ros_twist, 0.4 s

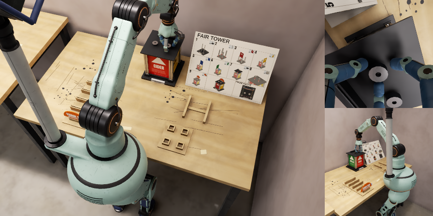R 580 -56 225, 1 0 -100, -58 82 0, 40, tips 0 -28 147, 25 14 147, -24 14 147. Base. Camera -462 -406 1252, 53 20 -82, 33 -95 -2

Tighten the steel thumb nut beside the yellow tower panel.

twist: {linear: {x: 0.000, y: 0.000, z: 0.000}, angular: {x: 0.01, y: 0.01, z: 1.37}}
gripper: {position: 0.026}
thumb: {thumb_x: 0.000, thumb_y: 0.017, thumb_z: 0.000}
index: {index_x: -0.015, index_y: -0.008, index_z: 0.000}
middle: {middle_x: 0.014, middle_y: -0.008, middle_z: 0.000}
cmd_vel: {linear: {x: 0.000, y: 0.000}, angular: {z: 0.000}}
